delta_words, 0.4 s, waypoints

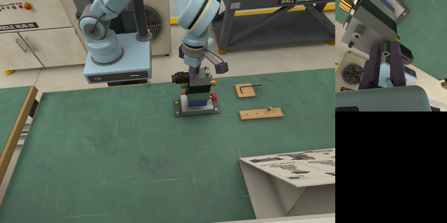R 56 440 432, 1 100 0, -56 1 -83, 16. Base. Camera 654, -5 83 56, 100 5 0

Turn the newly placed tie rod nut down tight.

R right 7 up 1 near 1 tipnear 1 ccw 55 close 1 B500500500
